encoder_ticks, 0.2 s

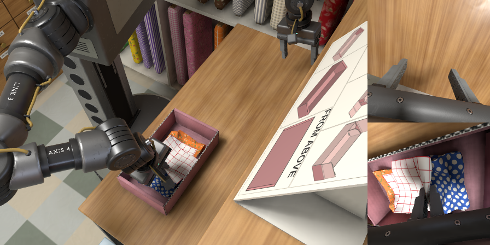R joints 107 75 -123 129 -56 2 -26, 370 -364 37, 7 33 -94, -21 -92 -34, 7. L joints 108 8 -118 81 -62 11 62, 629 91 112, 21 -4 -98, -95 22 -21, 80. Torso joints 628. Base. Camera 647 -710 887, -27 49 -83, 92 38 -8
3268,2904,643,3520,1409,2068,1750,7,3279,2138,706,2967,1343,2174,2748,80,628,0,0,2048

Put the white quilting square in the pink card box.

3271,2904,645,3523,1406,2069,1753,17,3279,2138,706,2967,1343,2174,2748,80,628,0,0,2048
